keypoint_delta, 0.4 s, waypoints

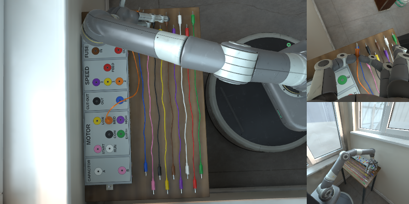R -77 1315 449, 34 85 40, 90 -17 -40, 5, tips 0 -16 158, 30 104 172, 0 12 160, -30 102 173. Base. Camera 1373, -1 99 12, 100 1 0

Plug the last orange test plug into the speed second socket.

R499472502491510483483513486t500509495i500491504m500487493r500495502 B500500500
